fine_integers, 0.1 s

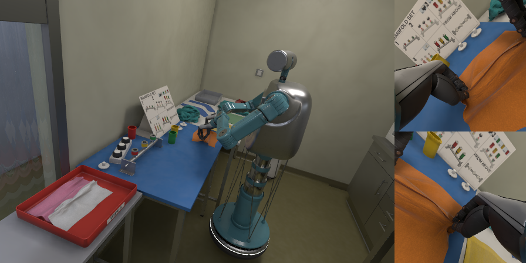R 447 -159 29, 2 0 -100, 100 2 2, 0, tips 15 32 123, 21 45 124, 4 45 124. L 436 34 28, 3 0 -100, -100 -2 -3, 0, tips 16 -32 124, 21 -45 124, 5 -44 124. Base. Camera 120 1441 724, 23 -88 -41, -93 -32 17
44676,-15880,2853,21892,22333,242,0,1493,3234,12294,2113,4468,12364,367,4463,12427,43596,3394,2758,-22309,21870,-284,0,1573,-3206,12386,2120,-4454,12366,528,-4427,12381,0,0,0

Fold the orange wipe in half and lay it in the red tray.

44625,-15962,3854,21871,22315,288,0,1869,6058,11091,1779,2668,11327,532,3634,11933,43735,3421,3858,-22311,21867,-276,0,1839,-6333,11058,1819,-2733,11425,530,-3659,11899,-4,20,0
